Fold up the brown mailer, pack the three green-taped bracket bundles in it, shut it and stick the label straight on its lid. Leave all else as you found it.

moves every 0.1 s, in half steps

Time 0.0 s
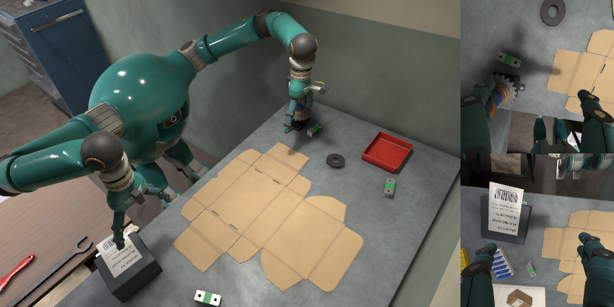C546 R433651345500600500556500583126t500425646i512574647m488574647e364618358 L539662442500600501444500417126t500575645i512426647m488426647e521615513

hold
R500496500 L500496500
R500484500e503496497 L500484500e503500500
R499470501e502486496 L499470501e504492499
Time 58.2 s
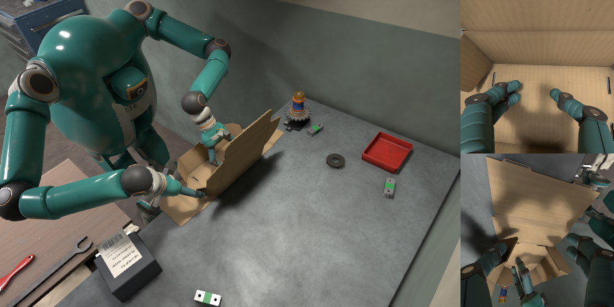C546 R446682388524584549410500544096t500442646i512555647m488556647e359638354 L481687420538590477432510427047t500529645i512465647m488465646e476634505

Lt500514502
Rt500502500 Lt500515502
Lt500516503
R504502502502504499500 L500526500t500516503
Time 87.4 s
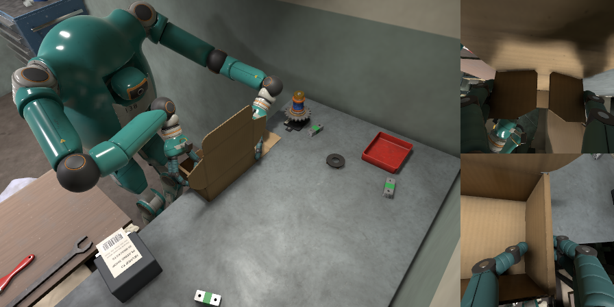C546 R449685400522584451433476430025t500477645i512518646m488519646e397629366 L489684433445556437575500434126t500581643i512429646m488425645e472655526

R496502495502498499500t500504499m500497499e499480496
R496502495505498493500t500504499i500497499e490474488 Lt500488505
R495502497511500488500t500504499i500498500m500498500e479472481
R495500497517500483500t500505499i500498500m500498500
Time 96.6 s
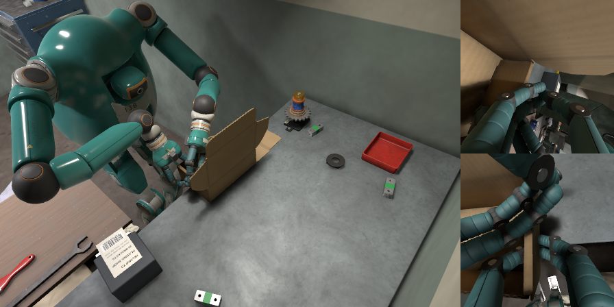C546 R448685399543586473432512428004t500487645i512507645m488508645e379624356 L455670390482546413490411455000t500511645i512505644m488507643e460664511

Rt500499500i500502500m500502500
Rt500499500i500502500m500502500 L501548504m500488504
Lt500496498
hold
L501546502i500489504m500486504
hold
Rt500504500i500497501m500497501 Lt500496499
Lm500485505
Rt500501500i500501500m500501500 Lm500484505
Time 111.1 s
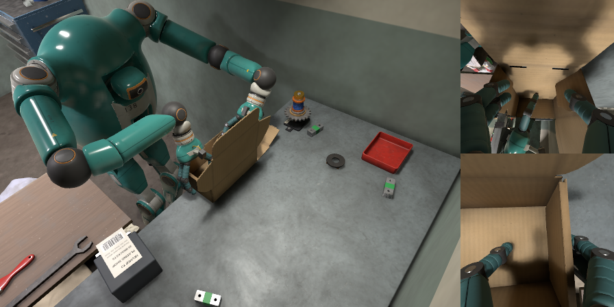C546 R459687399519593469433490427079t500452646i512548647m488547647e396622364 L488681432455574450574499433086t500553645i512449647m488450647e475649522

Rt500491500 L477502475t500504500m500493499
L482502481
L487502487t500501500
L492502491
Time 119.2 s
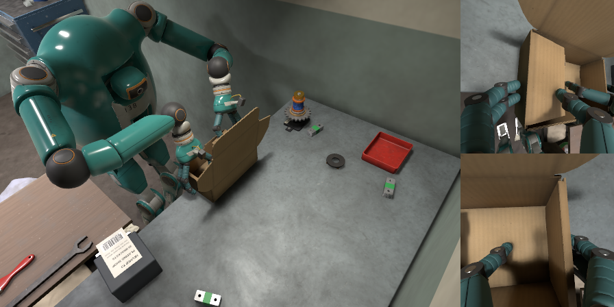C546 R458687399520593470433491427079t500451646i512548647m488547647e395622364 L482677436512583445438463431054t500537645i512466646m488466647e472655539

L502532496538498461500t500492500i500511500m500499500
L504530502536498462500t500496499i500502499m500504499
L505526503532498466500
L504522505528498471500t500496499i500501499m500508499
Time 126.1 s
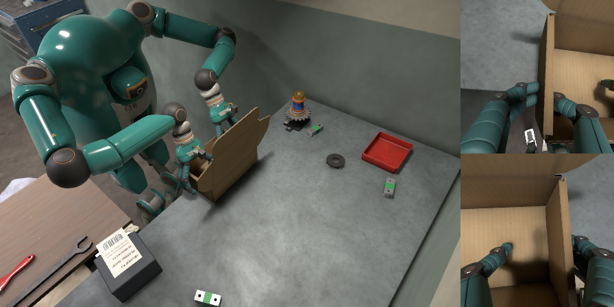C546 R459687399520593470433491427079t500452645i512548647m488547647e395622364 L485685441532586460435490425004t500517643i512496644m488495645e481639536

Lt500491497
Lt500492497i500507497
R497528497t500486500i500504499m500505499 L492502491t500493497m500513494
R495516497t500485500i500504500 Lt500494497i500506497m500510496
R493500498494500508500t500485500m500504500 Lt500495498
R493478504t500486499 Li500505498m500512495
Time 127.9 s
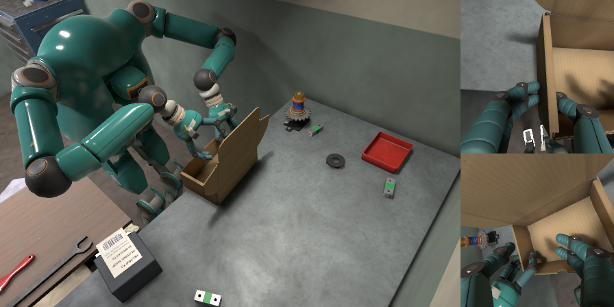C546 R472661412557582504431551449064t500456645i512537647m488537647e385624359 L484685439531586459434488426007t500520645i512496646m488497646e481639536

R560500541551516461500t500505500i500495500m500495500 Lt500498499
R557502541542514466500t500505500i500495500m500495500 Lt500499499i500501500
R554506541531512475500t500505500i500495500m500495500e514564530
R551508543517508486500t500505500i500495500m500495500e533542537 Lt500498499m500502500e501494502
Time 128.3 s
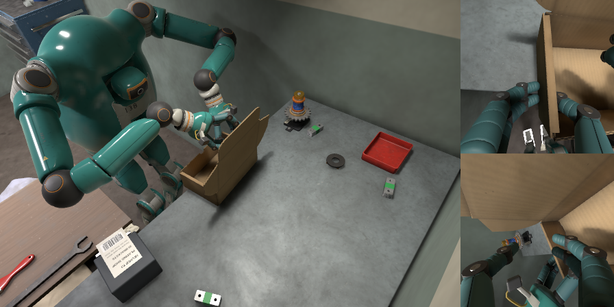C546 R487660422579558521445582481051t500463646i512531647m488530647e385639363 L484685439531586459434488426007t500521645i512496646m488497646e481639536

R548512543506506495500t500505500i500494500m500495500e544528541 Lm500501500
R541512537t500505500i500494500m500495500e543518537
R530520530500504500500t500505500i500494500m500495500e533516530 Lm500502499
R521518519t500505500i500494500m500495500e521514522
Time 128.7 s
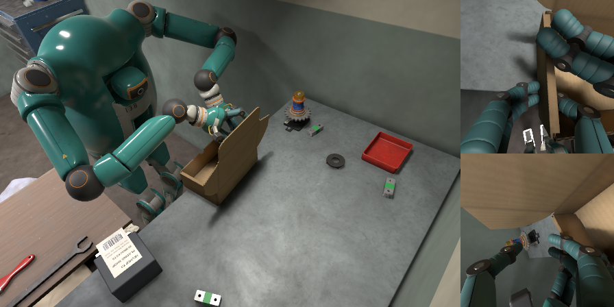C546 R496663430581555520447583485039t500469646i512524647m488524647e394644371 L484685439531586459434488426007t500521645i512496646m488497646e481638536

R512514511t500505500i500494500m500495500 Lt500497499i500501499
R504514505t500505500i500494500m500495500 Lt500496499i500502499m500503499
R501508502t500505500i500494500m500495500
Rt500505500i500494500m500495500 Lt500495499
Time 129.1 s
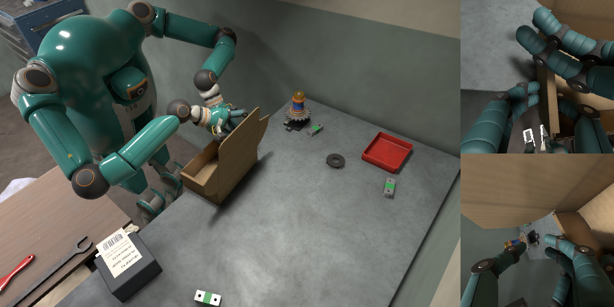C546 R498665432581555519447583485026t500475646i512517647m488519647e395645373 L484685439531586459434488426007t500521645i512496646m488497646e481638536

Rt500505500i500494500m500495500 Lt500496499
Rt500505500i500494500m500495500 Lm500504498
Rt500505500i500494500m500495500 Lt500497499
Rt500505500i500494500m500495500 Lm500503499
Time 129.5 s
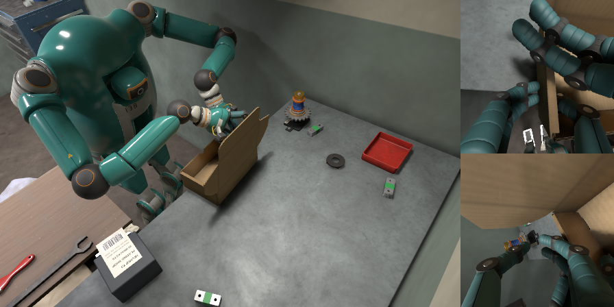C546 R498665432581555519447583485014t500481646i512510647m488513647e395646373 L484685439531586459434488426007t500520645i512496646m488497646e481638536

Rt500505500i500494500m500495500
R500502503t500505500m500495500
R498504504t500505500m500495500 Lt500498500i500501500
Rt500505500m500496500
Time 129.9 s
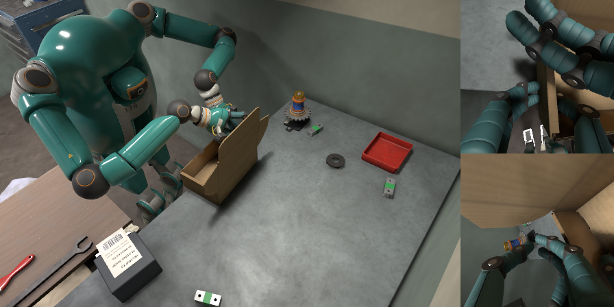C546 R498666432581555519447583485002t500487646i512505647m488507647e395646373 L484685439531586459434488426007t500520645i512496646m488497646e481638536

Rt500505500m500497500
Rt500505500 Lm500502499
Rt500502499i500498499m500498499
R499502498500498500500t500510495i500492496m500492496 Lt500499499i500501500
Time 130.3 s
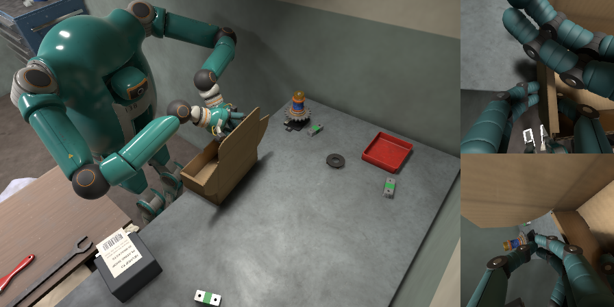C546 R498666432581555519447583485000t500492645i512504647m488504647e395646373 L483685439531586459434488426007t500521645i512496646m488497647e481638536

R496506493502492499500t500519490i500484492m500484492 Li500499500m500501500
R495512488503488497500t500523486i500481490m500481490 Lt500496499i500502499m500504499
R494516487503490497500t500515491i500487493m500487493 Lt500489496i500507496m500509496
R497518490502494499500t500508495i500493496m500493496 Lt500484494i500511495m500513494
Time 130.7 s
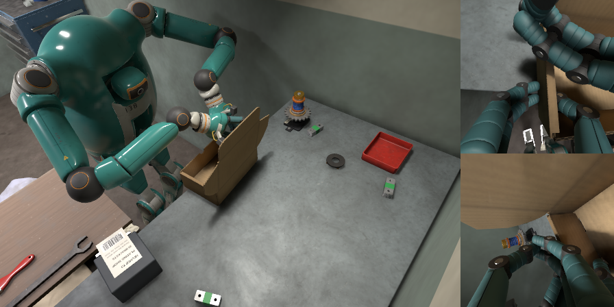C546 R497668430580554526449584483000t500497643i512500645m488500645e391646370 L483685439531586459434488426006t500520645i512496645m488497647e481638536

R496520495502496499500t500501499i500499499m500499499 Lt500481492i500513494m500515492
R496522498t500497501i500502501m500502501
R496522498 Lm500515492
R496528498m500503501 L500500500498500501500
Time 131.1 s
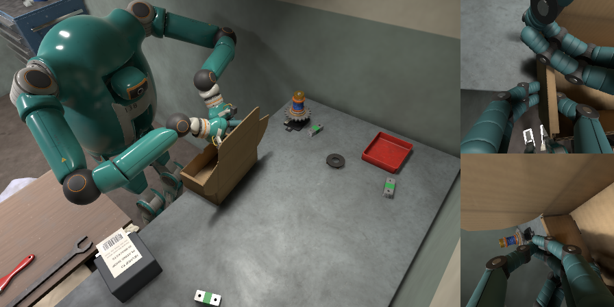C546 R496671430581552528451585483000t500492644i512500645m488499645e389647370 L483685439531586459434488426004t500519645i512498645m488498646e481638536

R496536498t500501499
R496538498t500501499 Lt500488496i500507497m500509496
R497540497 Lt500498499i500501499m500502499
R499538498m500509503 Lt500501500i500499500m500499500
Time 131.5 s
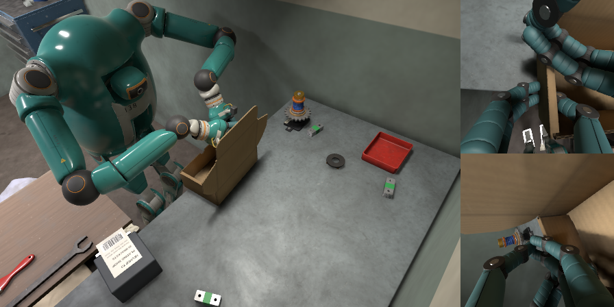C546 R495672430581552528451585483000t500489645i512497644m488494643e388648370 L483686440531586459434488425005t500520645i512497645m488498646e481638536

Rt500503499i500506502 Lt500502500i500498500m500498500
Rt500503499i500507502m500511503
Rm500512504 Li500499500
Rt500503499
Rt500503499m500513504
Lt500496500i500501501
Rt500502499m500514504
Lt500501500i500499501
Lt500493497i500505497m500507497
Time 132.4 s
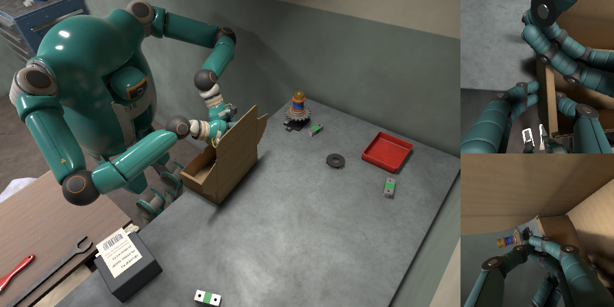C546 R495672430580552528451585483000t500488645i512496643m488492641e389648370 L483686439530586459434487426006t500519645i512496646m488496646e481638536

Rt500502499 Lt500482492i500513493m500515493
Rm500515505 Lt500473487i500519489m500521488
hold
Rt500502499 Li500518490m500520489
Rm500516505
Rt500501500
R499526498
R502506499498500504500
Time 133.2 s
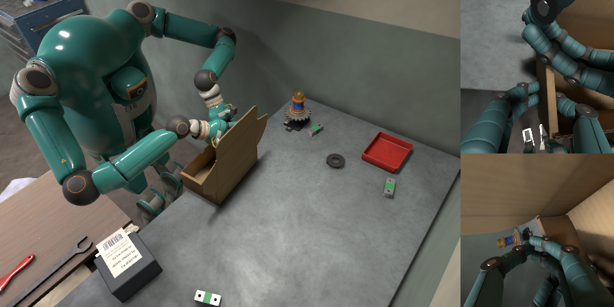C546 R495672430580553528450585483000t500488644i512497643m488493641e389648370 L483686439530586459434487426004t500518645i512497645m488497646e481638536

R502482499498500504500
R501456494498500504500m500514505e514462489
R490442482497500505500t500502499i500501500m500507502 Lt500478490i500514493m500517491
R469458456496500511500t500513493i500491495m500493496 Lt500482492i500511494m500515492
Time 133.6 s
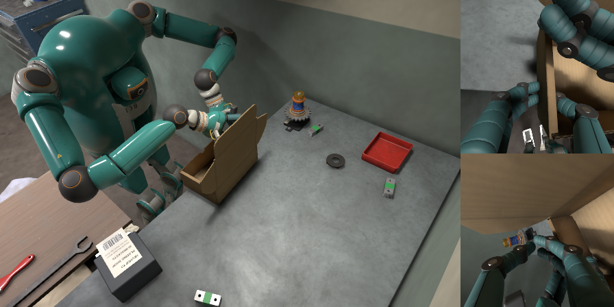C546 R494663427577558526446582481000t500490643i512502645m488506645e391641367 L484685439531586458434488426004t500518645i512497645m488497646e481638536

R447484432496500514500t500494501i500502501m500505501
R434496417496500514500t500494503m500503502
R429504408496500517500e421450451
R428508406494500518500e419446455
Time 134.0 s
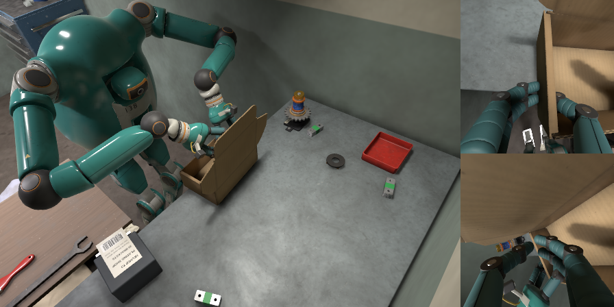C546 R481662410572566524438575479003t500486645i512504646m488508646e377631357 L484685439531586459434488426004t500518645i512497645m488497646e481638536

R430508412494500515500t500501501m500498501e422450466
R437514420496500514500t500502500
R452516436497500513500t500503500m500498500
R471530462t500504500m500498500
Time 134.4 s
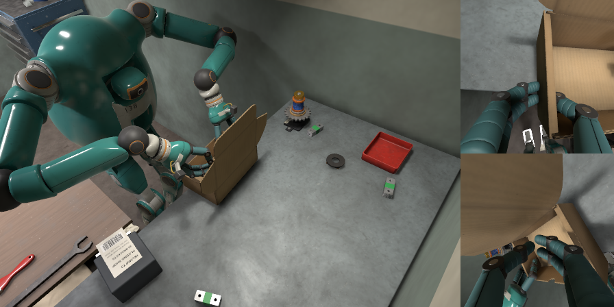C546 R467665392564574521430568476000t500488645i512504646m488506647e362622351 L483685439531586458434488426004t500518645i512497645m488497646e481638536

R489540483498498504500t500504500
R498538494t500504500
R499534498t500502499i500498500m500497499
R500530500t500512493i500490495m500489494
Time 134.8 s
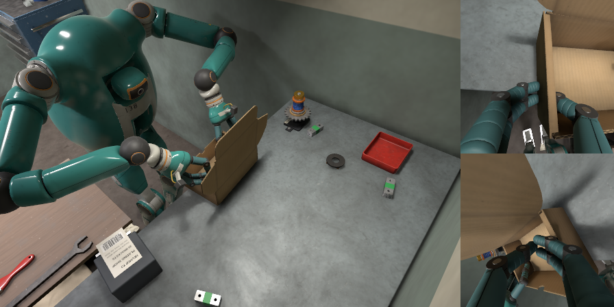C546 R466671391563574521430567475000t500492645i512500645m488504646e360624351 L484685439531586459434488426004t500518645i512497645m488497646e481638536

R500532500t500522487i500484491m500481490
R501538502t500519489i500489493m500485492 Lt500481491i500512494m500516491
R503538500t500512494i500496498m500493497 Lt500478490i500514493m500518490
R503536500t500505498i500503502m500499500 Lt500476488i500516492m500520489
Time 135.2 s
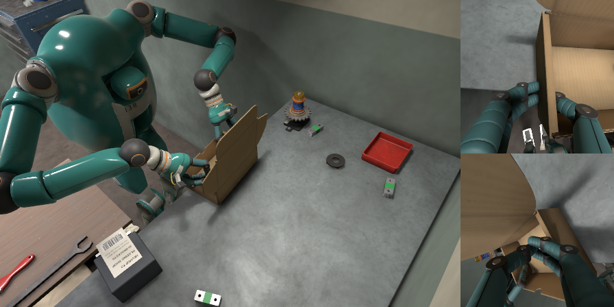C546 R465673391564574521430567475000t500494644i512494642m488498644e359625351 L483685440531586459434488426004t500518645i512497645m488497646e481638536

Rt500499500i500509504m500505502 Lt500474487i500517491m500521488
hold
Rt500501499i500510503 Lt500475487
hold
Rt500502499i500511504
hold
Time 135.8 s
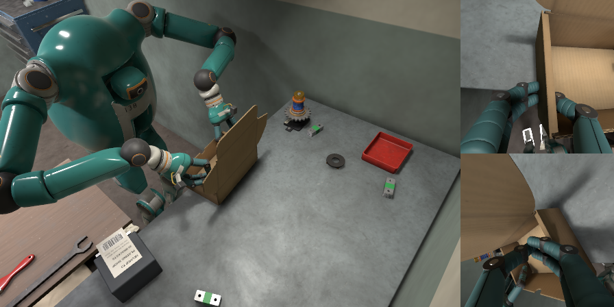C546 R466673391563575521430566474000t500489644i512493641m488497644e360625351 L483686440531586459434488425004t500517644i512497645m488497646e481638536

Rt500501500m500506502
R501526502i500512505 Lt500479489i500514493m500518490
R503506503 Lt500483492i500511495m500515492
R503478503 Lt500486494i500508497m500513494
R500444503504498499500 Lt500487495i500507497m500512494
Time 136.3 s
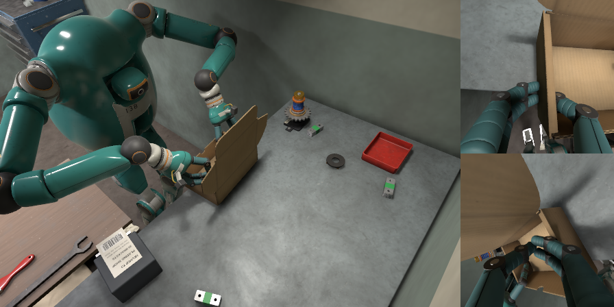C546 R466670391562575521429566475000t500490644i512501645m488502645e360624351 L484685439530586459434487426004t500518645i512496646m488497646e481639536

R492420496499496498500t500498500i500508502m500503501 L502498499t500491497i500504499m500509496
R478426479490492503500t500491501i500512502m500511502 L504496499t500493497i500502499m500508496
R475446461477488513500t500482501i500521501m500521501 L512498493500502500500t500493498m500507497
R482466450458482524500t500480500i500523500m500522500 L528500480500504500500i500502500
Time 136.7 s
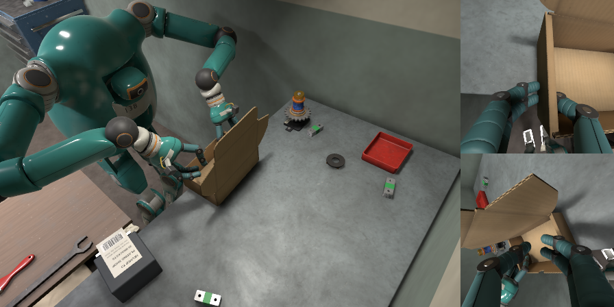C546 R462655385556581515427557462022t500478645i512518647m488516647e359614350 L486684438531586458433488426006t500519645i512496646m488497646e481638536

R491482445443474531500t500486500m500518500e552454506 L540500473500504500500
R495490444437470537500t500494500m500510500 L545500470500506500500t500491497i500502499m500508496
R497490446438472535500i500503500 L546502467498506501500
R497494458449478529500 L547502466498506501500t500495498i500500499m500506498
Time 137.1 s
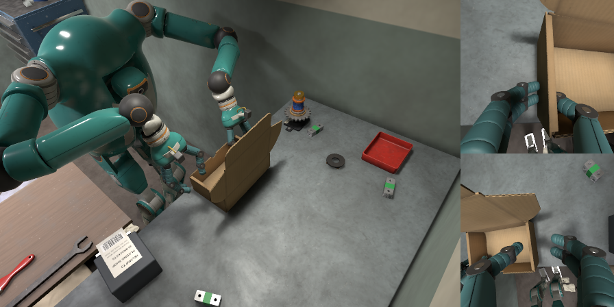C546 R460653373533593485430514430044t500468645i512530646m488529647e371606352 L496684431529586457431488429006t500519645i512496646m488496646e482636531

R499498470462486521500 L550500466500506500500
R499500483480492511500t500501500 L547500466500506500500
Ri500499500 L544502469500504500500i500501500m500506497
R500502500498500501500t500501500 L537504475500504500500
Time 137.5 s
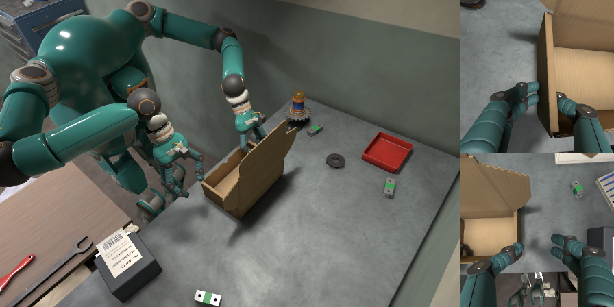C546 R459652369527593475433500426043t500469645i512530647m488529647e376604353 L506684424527586456428488432006t500519645i512495646m488496646e482633524

L527506483t500497499m500504498
L514506491t500499500i500500499m500501500
L505506496t500501500i500499500m500499500
Lt500502500i500497500m500497500
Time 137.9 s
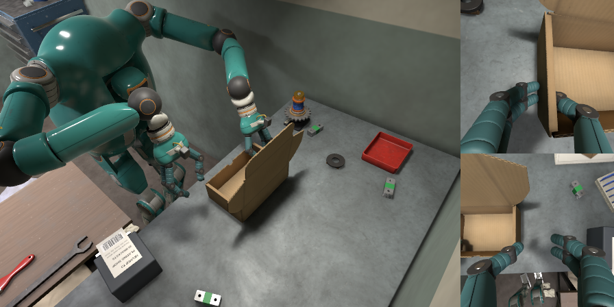C546 R459652369527593475433499426043t500469645i512529647m488529647e376604353 L509685422526586456427488433009t500521646i512495646m488495647e481633521

Lt500504500i500496500m500496500
Lt500506500i500490500m500491500
R500502500 L500496503t500509500i500484501m500482500
L498482504t500505500i500486501
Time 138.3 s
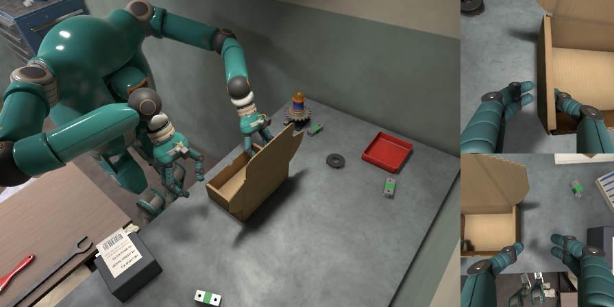C546 R459652369527593475433499426043t500469645i512529647m488529647e376604353 L509685422527586456427488432024t500527646i512486646m488486647e481633521

L495462507t500501500i500490501m500490500
L493440511500502500500t500496500
L497422515501500502500t500501500i500493500m500494500
L508416522507496502500
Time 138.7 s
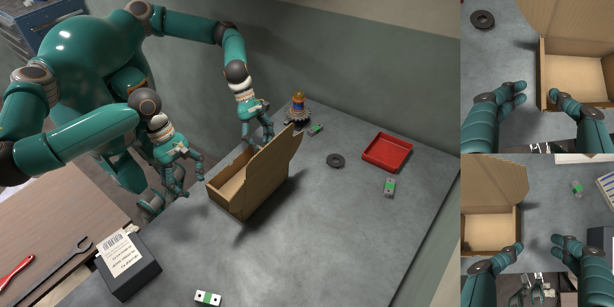C546 R459652369527593475433499426043t500469645i512529647m488529647e376604353 L508670425526586457428488432037t500528646i512474647m488474647e484627524

L520420530514494501500
L535426539520492502500m500498500
L542438538523490502500
L533456527517492502500
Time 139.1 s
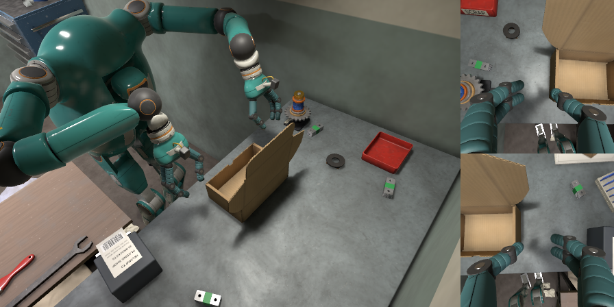C546 R459652369527593475433499426043t500469645i512529647m488529647e376604353 L515655433528592471432497427041t500530646i512471647m488471647e485615522

L518476516511496501500
L508490509
hold
hold
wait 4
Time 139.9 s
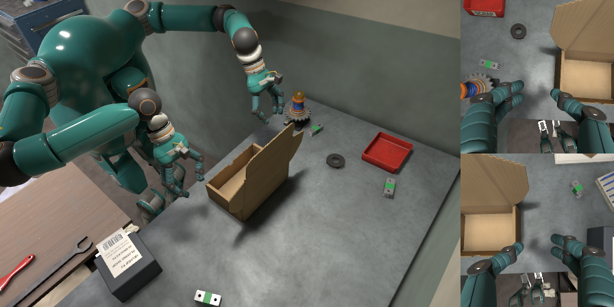C546 R459652369527593475433499426043t500469645i512529647m488529647e376604353 L517653435528593474433500426042t500530646i512471647m488471647e485612521

hold
R501510473497494500500t500501500m500499500
R503520443494486502500t500506499i500496499m500495499
R504532417493478504500t500503500i500497500m500497500
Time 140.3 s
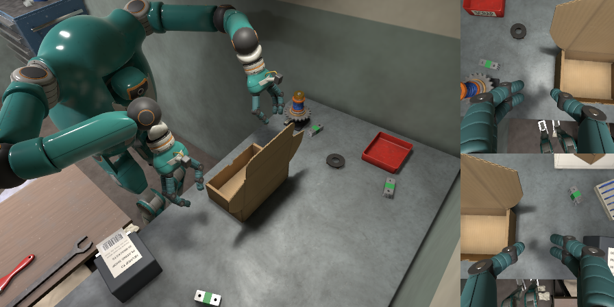C546 R460654363528593474437497422040t500471645i512528646m488528647e374605353 L517653435528593474433500426042t500530646i512471647m488471647e485612521

R507536398491474505500t500505499i500496499m500495499
R508540390489472506500t500499500i500500501m500500501
R507540388488472505500m500501500 L500500500
R505540390488472505500t500498501
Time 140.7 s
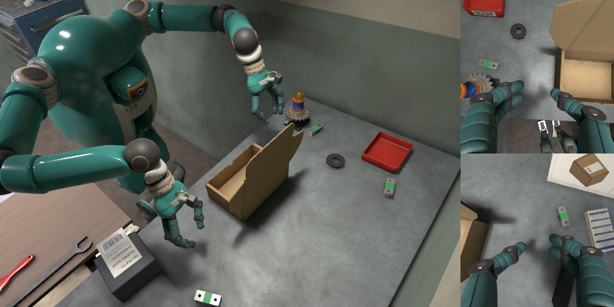C546 R461664337529592473457488411037t500473645i512527647m488526647e370608351 L517653435528593474433500426042t500530646i512471647m488471647e485612521

R505538392488472505500
R505536402488476505500
R505528418490480503500
R505518449494486502500
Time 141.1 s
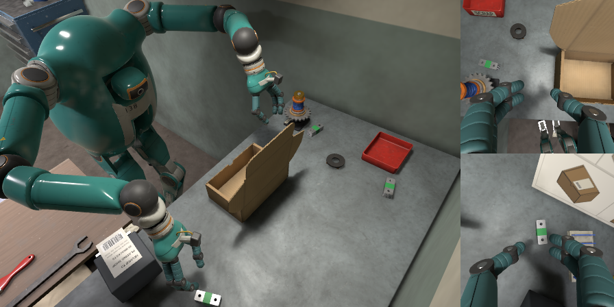C546 R462671317530591472473480406038t500472646i512527647m488527646e371612352 L517653435528593474433500426042t500530646i512471647m488471647e485612521

R502508477496494501500
R501502494497498500500
hold
hold
R500500500
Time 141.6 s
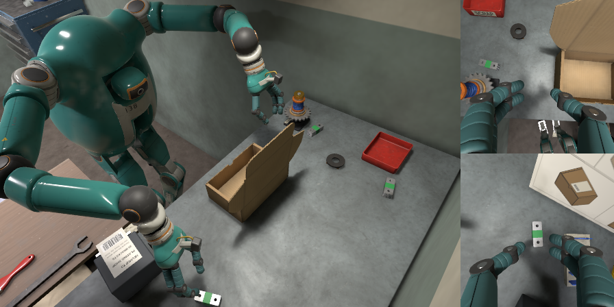C546 R462672316531591471474479406038t500472646i512527647m488527646e372612352 L517653435528593474433500426042t500530646i512471647m488471647e485612521

hold
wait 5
R505516496
R509532492
R511546488
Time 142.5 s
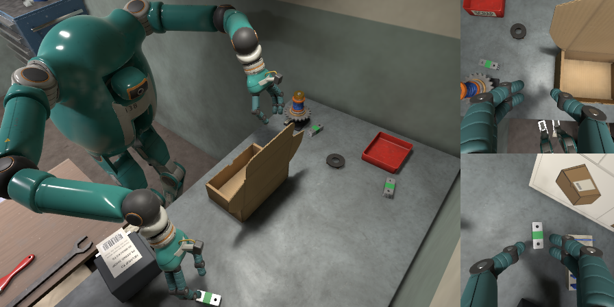C546 R462674315531591471474479406038t500472646i512527647m488527646e374614353 L517653435528593474433500426042t500530646i512471647m488471647e485612521

R514550486 L500500500
R515548487500498500500
R512538490
R508526491
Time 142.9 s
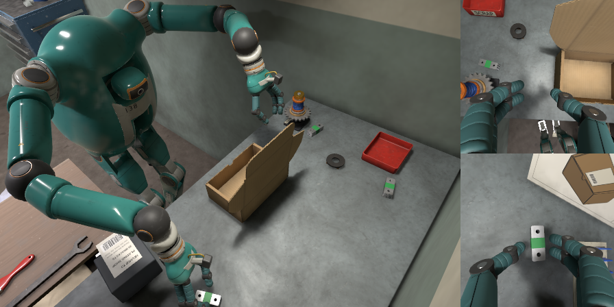C546 R465685312531591472475479405038t500472646i512527647m488527646e379620355 L517653435528593474433500426042t500530646i512471647m488471647e485612521

R505518493t500505500i500495500m500496500
R503508497i500494500m500495500
Rt500505500i500494500
Rt500505500i500494500m500495500
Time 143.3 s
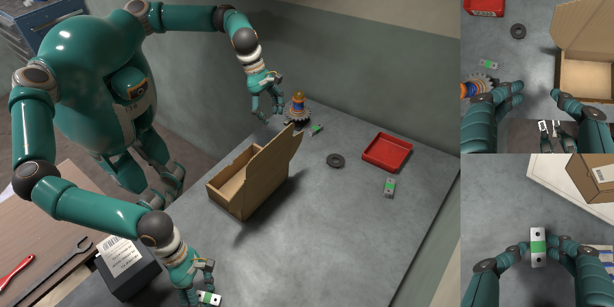C546 R466687311531591472475479405028t500477646i512522647m488523646e380621356 L517653435528593474433500426042t500530646i512471647m488471647e485612521

R500500500t500505500i500494500m500495500
Rt500505500i500494500m500495500
Rt500503500i500499499m500495500
Rt500506498i500495498m500497499
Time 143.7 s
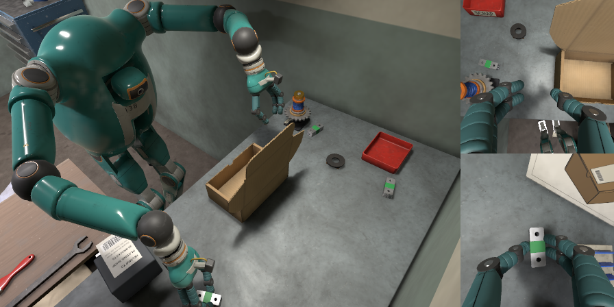C546 R466687311531591471475479405021t500480646i512518648m488519647e380621356 L517653435528593474433500426042t500530646i512471647m488471647e485612521

Rt500516493i500486495m500489496
Rt500526487i500479491m500481492
R500498500t500528486i500478491m500479491
R495488504t500527486i500481492m500478490
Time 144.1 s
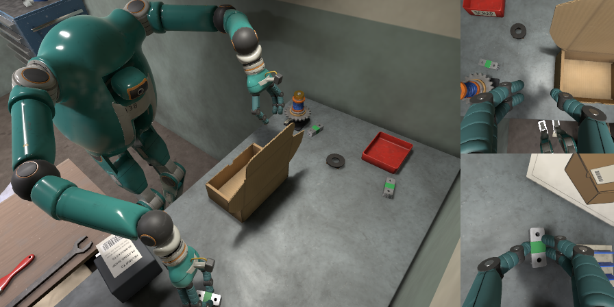C546 R466687311531591471475479406016t500483645i512515646m488518647e380621356 L517653435528593474433500426042t500530646i512471647m488471647e485612521

R491472508
R488454517500502500500m500477490
R488442533500504500500
R490444560500508500500
